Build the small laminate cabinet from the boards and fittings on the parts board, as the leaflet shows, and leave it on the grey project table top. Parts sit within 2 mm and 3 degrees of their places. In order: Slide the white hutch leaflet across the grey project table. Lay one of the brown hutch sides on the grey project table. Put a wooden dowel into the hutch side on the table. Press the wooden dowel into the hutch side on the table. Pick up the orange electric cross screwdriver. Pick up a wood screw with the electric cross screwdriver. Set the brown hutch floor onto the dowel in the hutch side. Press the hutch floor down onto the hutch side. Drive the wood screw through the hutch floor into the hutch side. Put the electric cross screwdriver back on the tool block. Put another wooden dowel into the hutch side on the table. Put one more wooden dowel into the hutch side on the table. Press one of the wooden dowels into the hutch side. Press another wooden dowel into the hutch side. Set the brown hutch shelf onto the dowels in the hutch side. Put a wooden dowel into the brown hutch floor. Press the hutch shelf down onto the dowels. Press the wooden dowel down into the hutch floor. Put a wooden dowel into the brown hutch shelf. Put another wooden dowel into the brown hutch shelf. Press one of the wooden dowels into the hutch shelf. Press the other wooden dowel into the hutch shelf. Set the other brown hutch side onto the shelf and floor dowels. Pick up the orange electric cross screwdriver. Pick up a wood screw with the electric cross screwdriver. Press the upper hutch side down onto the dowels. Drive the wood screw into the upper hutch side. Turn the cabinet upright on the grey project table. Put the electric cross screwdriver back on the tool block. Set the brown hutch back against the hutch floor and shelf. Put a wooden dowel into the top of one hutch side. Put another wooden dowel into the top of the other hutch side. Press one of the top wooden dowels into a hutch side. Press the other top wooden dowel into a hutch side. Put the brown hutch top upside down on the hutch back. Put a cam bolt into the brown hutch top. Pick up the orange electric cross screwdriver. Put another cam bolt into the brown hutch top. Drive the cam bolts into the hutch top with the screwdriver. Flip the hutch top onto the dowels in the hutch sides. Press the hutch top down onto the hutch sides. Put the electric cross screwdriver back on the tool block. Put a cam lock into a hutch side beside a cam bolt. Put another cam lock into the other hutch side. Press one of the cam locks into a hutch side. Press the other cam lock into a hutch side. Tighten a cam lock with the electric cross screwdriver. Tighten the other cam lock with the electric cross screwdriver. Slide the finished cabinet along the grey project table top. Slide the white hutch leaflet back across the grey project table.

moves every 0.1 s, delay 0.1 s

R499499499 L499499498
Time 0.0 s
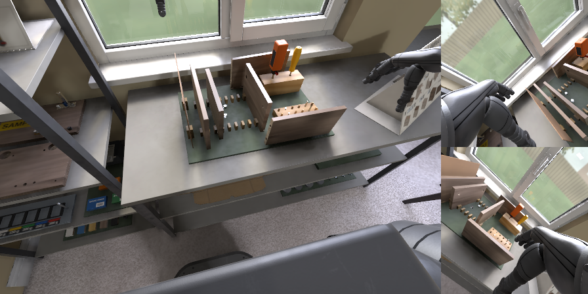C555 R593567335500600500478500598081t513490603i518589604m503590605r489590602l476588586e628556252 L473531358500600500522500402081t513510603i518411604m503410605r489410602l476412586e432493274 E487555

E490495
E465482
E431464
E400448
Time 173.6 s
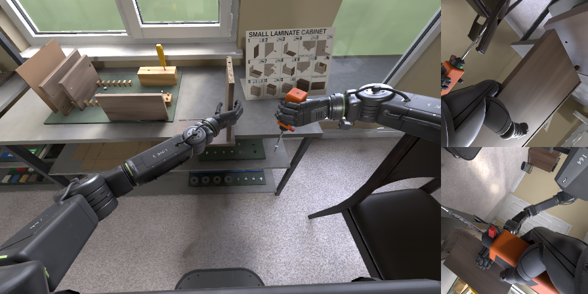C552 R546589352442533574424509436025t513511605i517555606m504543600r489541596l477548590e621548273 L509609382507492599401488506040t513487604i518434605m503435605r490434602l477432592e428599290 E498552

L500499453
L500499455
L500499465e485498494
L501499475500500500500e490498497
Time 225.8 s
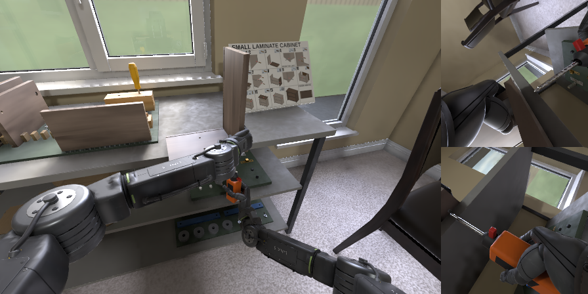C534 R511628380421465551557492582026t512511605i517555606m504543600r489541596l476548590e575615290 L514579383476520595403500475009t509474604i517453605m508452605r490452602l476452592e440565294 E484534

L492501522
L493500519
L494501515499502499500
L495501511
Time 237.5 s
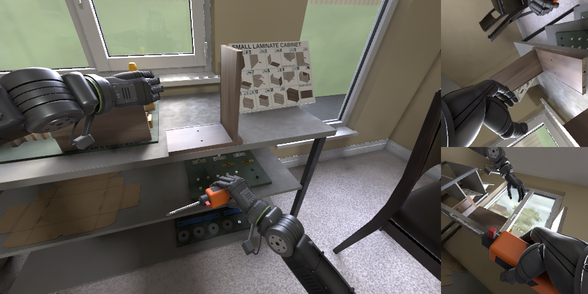C534 R500599342433547557472413539026t513511605i517555606m504543600r489541596l476548590e581627257 L456535359480520596402500479040t512487604i517434606m503434605r489434602l477432592e390537262 E484534

hold
R500498499
R500495499e499496501 L500496499e500496500
R500490499e499491501 L500491499e500491500
R500484499e500485501 L500485499e500485500
R501479499e500480501 L500479498e500480501
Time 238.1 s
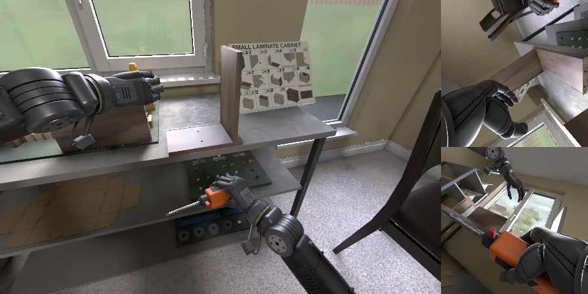C534 R500599342433547557472413539026t513511605i517555606m504543600r489541596l476548590e581627257 L456535359480520596402500479040t512487604i517434606m503434605r489434602l477432592e390536262 E484534

R501474499e500476501 L500474499e501476501
R501470499e498474502 L500470499e501472501
R500467499e497474502 L500467499e502470501
R500467499e497474502 L500467499e501470500
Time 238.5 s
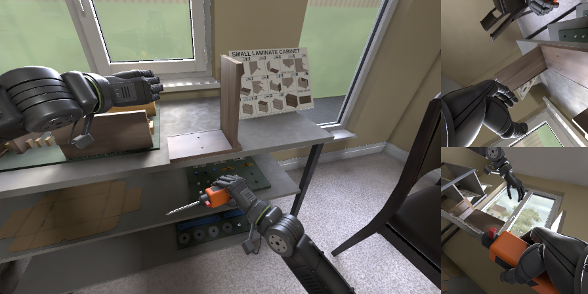C534 R500598342433547557472413539026t513511605i517555606m504543600r489541596l476548590e581627257 L456534359480520596402500479040t512487604i517434606m503434605r489434602l477432592e390536262 E484534

R500469499e498473502 L501470498e501471501
R500471499e500473501 L501472498e501473501
R500471499e500473501 L501472499e501473501
R500472499e500473501 L500473499e500474501
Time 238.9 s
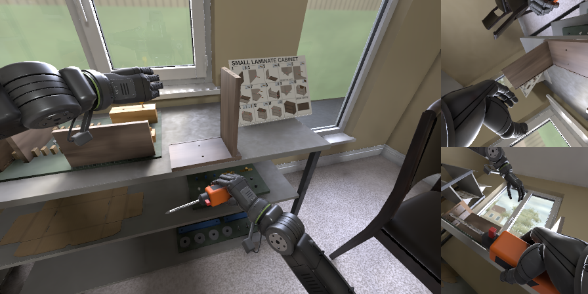C534 R500597342433547557472413539026t513511605i517555606m504543600r489541596l476548590e580627257 L456533359480520596402500479040t512487604i517434606m503434605r489434602l477432592e390535262 E484534

R500472499e500473501 L500472499e500473501
R501473499e500473500 L500474498e500474501
R501472499e500473501 L500472499e500473501
R501472499e500473501 L500473499e500474501
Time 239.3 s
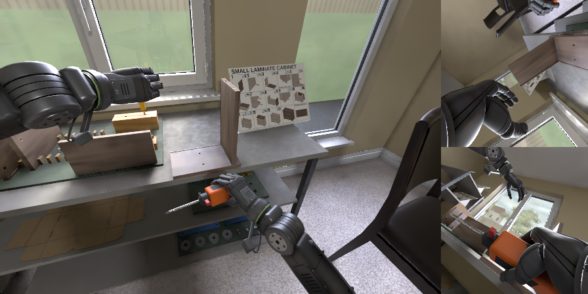C534 R499597342433547557472413539026t513511605i517555606m504543600r489541596l476548590e580627257 L456533359480520596402500479040t512487604i517434606m503434605r489434602l477432592e390535262 E484534

R500472499e500473501 L500473499e501474501
R500472499e499473501 L500472499e501473501
R500472499e499473501 L500473498e500473501
R500471499e499473501 L500471498e501472501
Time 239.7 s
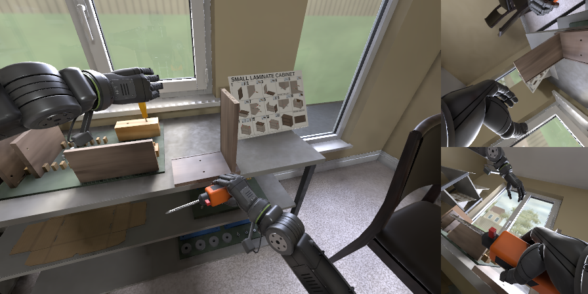C534 R500597342433547557472413539026t513511605i517555606m504543600r489541596l476548590e580627257 L456533359480520596402500479040t512487604i517434606m503434605r489434602l477432592e390535262 E484534

R500472499e500473501 L501473498e500473501
R500472499e500473501 L501472499e501473501
R501472499e500473501 L501472499e501473501
R501471498e500473501 L500472499e501473501
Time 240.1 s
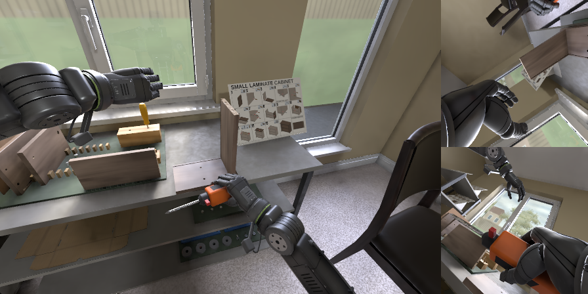C534 R499597342433547557472413539026t513511605i517555606m504543600r489541596l476548590e580627257 L456533358480520596402500479040t512487604i517434606m503434605r489434602l477432592e390535261 E484534

R501472498e500473501 L500472499e500474501
R500473498e500473500 L500474498e500475501
R500472499e499473501 L500472498e500473501
R500472499e499473501 L500473498e500473501
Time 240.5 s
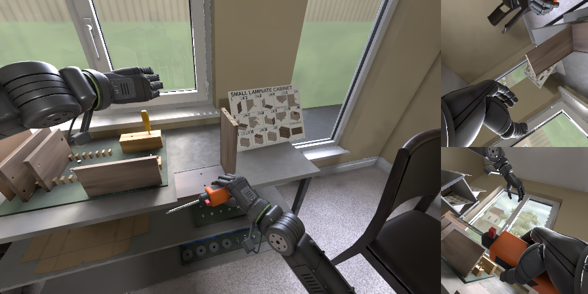C534 R500597342433547557472413539026t513511605i517555606m504543600r489541596l476548590e580627257 L456533359480520596402500479040t512487604i517434606m503434605r489434602l477432592e390535262 E484534

R500472499e499473501 L500472499e501473501
R501472499e500473501 L500473499e501473501
R501473499e500473501 L500474499e501474501
R501476499e501473500 L500477498e500476501
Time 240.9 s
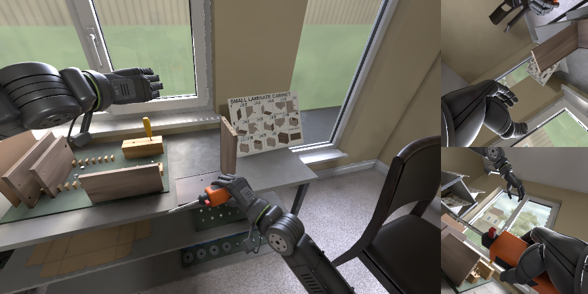C534 R499597342433547557472413539026t513511605i517555606m504543600r489541596l476548590e580627257 L456533359480520596402500479040t512487604i517434606m503434605r489434602l477432592e390535261 E484534

R500481499e502475499 L501481498e500480501
R500487499e501482500 L500487498
R500492499 L500492499
hold
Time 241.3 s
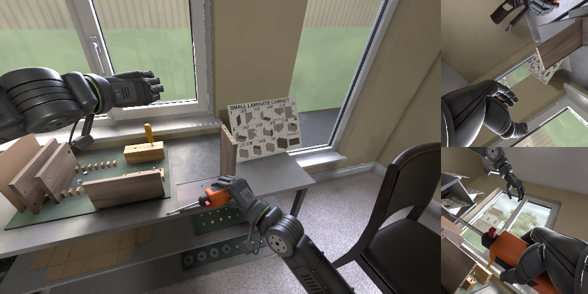C534 R500599342433547557472413539026t513511605i517555606m504543600r489541596l476548590e581627257 L456535358480520596402500479040t512487604i517434606m503434605r489434602l477432592e390536262 E484534

hold
hold
hold
B502502500
B508507500
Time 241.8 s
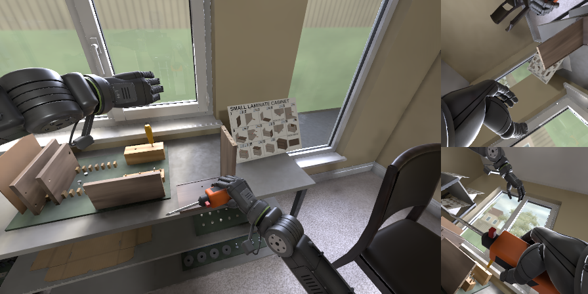C534 R500599342433547557472413539026t513511605i517555606m504543600r489541596l476548590e581627257 L456535359480520596402500479040t512487604i517434606m503434605r489434602l477432592e390536261 E484534

B516514500
B525522500
B533529500
B539535500
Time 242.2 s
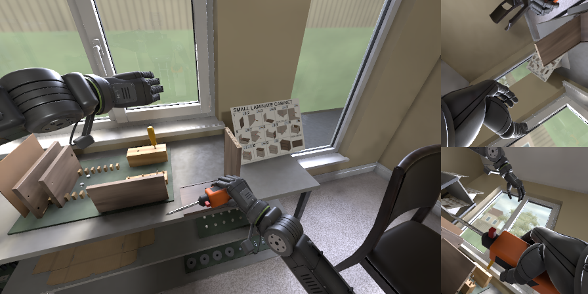C534 R499599343433547557472412539026t513511605i517555606m504543600r489541596l476548590e579627258 L456534359480520596402500479040t512487604i517434606m503434605r489434602l477432592e388537262 E484534

B544540500
L500499498 B548543500
B551545500
B552546500
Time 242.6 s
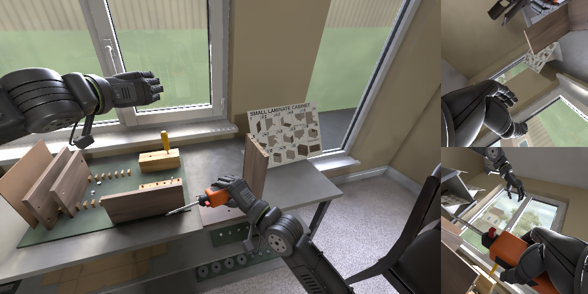C534 R499599342433547557472413539026t513511605i517555606m504543600r489541596l476548590e580627257 L456535359480520596402500479040t512487604i517434606m503434605r489434602l477432592e389536262 E484534

B551545499
B548543500
B544539500
R502498497 B539535500
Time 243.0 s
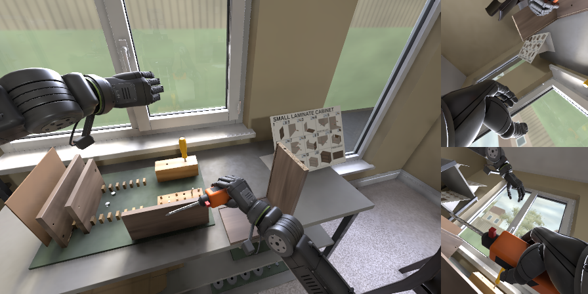C534 R500599342433548557472413540026t513511605i517555606m504543600r489541596l476548590e581627256 L456535358480521596402500479040t512487604i517434606m503434605r489434602l477432592e390536261 E484534

B532529500
B524522500
B516514500
hold
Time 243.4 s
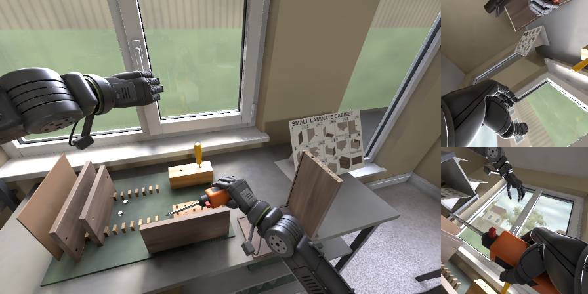C534 R500599342433548557471413540026t513511605i517555606m504543600r489541596l476548590e582627255 L456535358480521596402500479040t512487604i517434606m503434605r489434602l477432592e391536261 E484534

hold
hold
hold
hold
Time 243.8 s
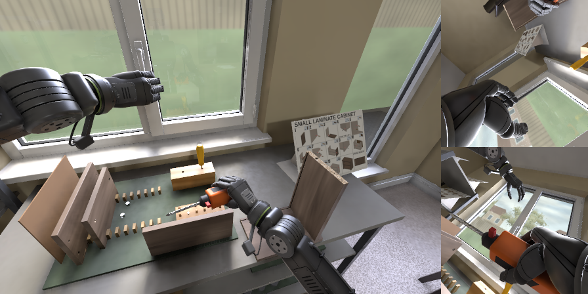C534 R500599342433547557472412539026t513511605i517555606m504543600r489541596l476548590e581627256 L456534358480520596402500479040t512487604i517434606m503434605r489434602l477432592e389536262 E484534

hold
hold
hold
R494497509503500493500
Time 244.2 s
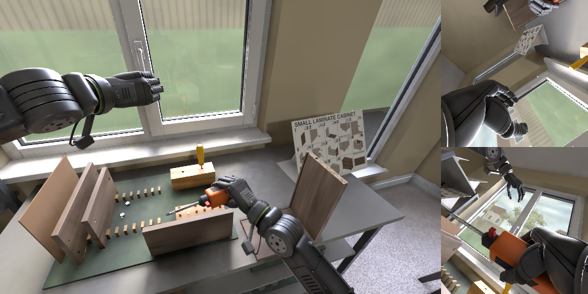C534 R500599342433548557472413539026t513511605i517555606m504543600r489541596l476548590e581627256 L456535359480521596402500479040t512487604i517434606m503434605r489434602l477432592e390536261 E484534

R486497520506500487500
R480496530509500482500
R479496532510500480500
R480495532510500479500
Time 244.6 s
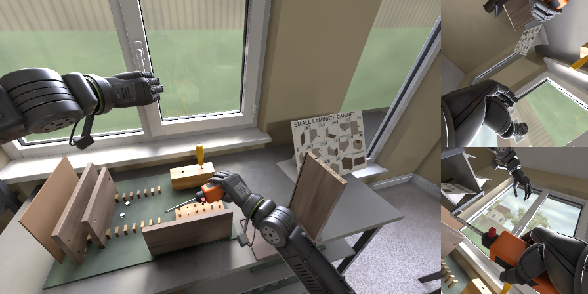C534 R496599348438551560462414535026t513511605i517555606m504543600r489541596l476548590e578626264 L456535359480520596402500479040t512487604i517434606m503434605r489434602l477432592e390536262 E484534

R480495531510500479500
R480494531510500479500
R479495531510500480500
R479495532510500480500
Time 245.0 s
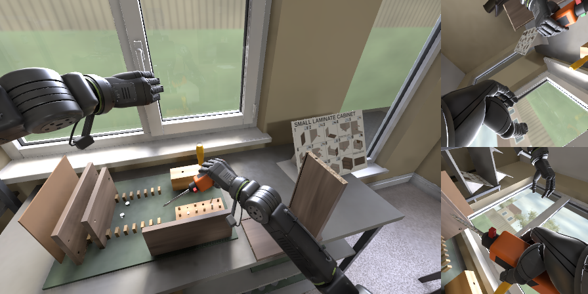C534 R489598359451557566443422525026t513511605i517555606m504543600r489541596l476548590e574622279 L456535358480520596402500479040t512487604i517434606m503434605r489434602l477432592e390536261 E484534

R479496532511500480500
R479495532511500479500
R479495531511500479500
R479495531510500479500
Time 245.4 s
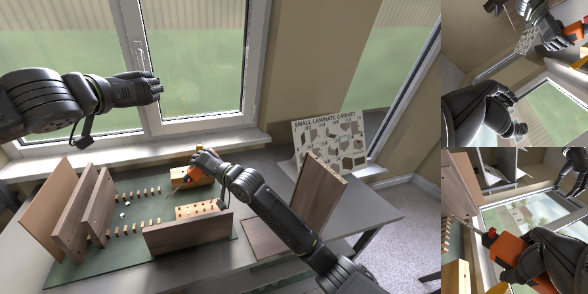C534 R483598370465559573426435517026t513511605i517555606m504543600r489541596l476548590e569616292 L456535358480520596402500479040t512487604i517434606m503434605r489434602l477432592e390536261 E484534

R479496531510500480500
R479496532510500480500
R479496532510500480500
R479496532510500479500
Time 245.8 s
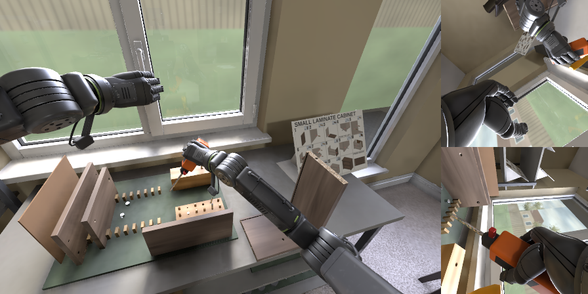C534 R476597381478557580413452510026t513511605i517555606m504543600r489541596l476548590e562607303 L456535358480520596402500479040t512487604i517434606m503434605r489434602l477432592e390536261 E484534

R479496531510500479500
R479496531511500479500
R479496531511500480500
R480496531510500480500
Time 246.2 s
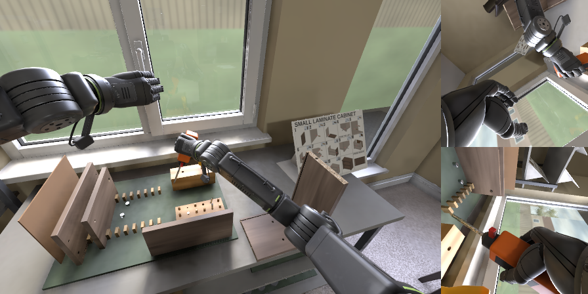C534 R469596393491551586404473506026t513511605i517555606m504543600r489541596l476548590e553598311 L456535358480520596402500479040t512487604i517434606m503434605r489434602l477432592e390536261 E484534

R480496531510500480500
R482496528509500481500
R484497524508500484500
R489497517506500488500
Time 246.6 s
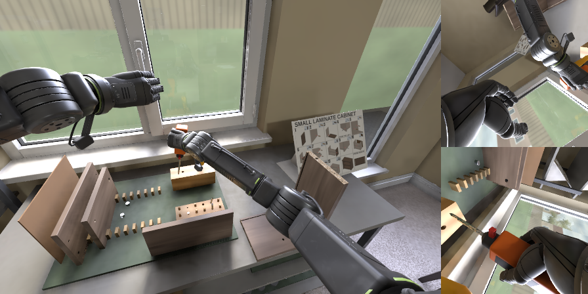C534 R463596404502542591400495504026t513511605i517555606m504543600r489541596l476548590e541587315 L456535358480520596402500479040t512487604i517434606m503434605r489434602l477432592e390536261 E484534

R493497512505500491500
R496497506
hold
hold
